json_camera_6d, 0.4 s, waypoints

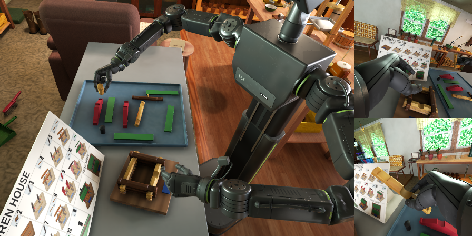R -307 -116 950, -8 99 -9, -96 -10 -26, 7, tips 13 26 105, 13 54 105, 5 38 53, -8 35 48, -18 34 44. L -17 143 668, -36 -23 91, 93 -9 34, 18, tips 13 -18 104, 13 -61 105, 5 -37 62, -8 -34 56, -18 -33 50. Base. Camera 861, 11 -68 -72
{"right": {"position": [-0.307, -0.116, 0.950], "rotation": [0.266, -0.068, -0.961, -0.961, -0.102, -0.259], "gripper": 0.007, "thumb": [0.013, 0.026, 0.105], "index": [0.013, 0.054, 0.105], "middle": [0.005, 0.038, 0.053], "ring": [-0.008, 0.035, 0.048], "little": [-0.018, 0.034, 0.044]}, "left": {"position": [-0.017, 0.143, 0.668], "rotation": [0.000, -0.969, -0.249, 0.935, -0.089, 0.344], "gripper": 0.018, "thumb": [0.013, -0.018, 0.104], "index": [0.013, -0.061, 0.105], "middle": [0.005, -0.037, 0.062], "ring": [-0.008, -0.034, 0.056], "little": [-0.018, -0.033, 0.050]}, "base": [0.000, 0.000, 0.000]}

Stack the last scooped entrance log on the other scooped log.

{"right": {"position": [-0.201, -0.025, 0.847], "rotation": [0.299, -0.589, -0.751, -0.953, -0.150, -0.262], "gripper": 0.000, "thumb": [0.013, 0.037, 0.101], "index": [0.015, 0.043, 0.102], "middle": [0.005, 0.038, 0.053], "ring": [-0.008, 0.035, 0.048], "little": [-0.018, 0.034, 0.044]}, "left": {"position": [-0.044, 0.097, 0.690], "rotation": [0.148, -0.928, -0.341, 0.957, 0.048, 0.285], "gripper": 0.018, "thumb": [0.013, -0.019, 0.104], "index": [0.012, -0.061, 0.105], "middle": [0.005, -0.037, 0.062], "ring": [-0.008, -0.034, 0.056], "little": [-0.018, -0.033, 0.050]}, "base": [0.000, 0.000, 0.000]}
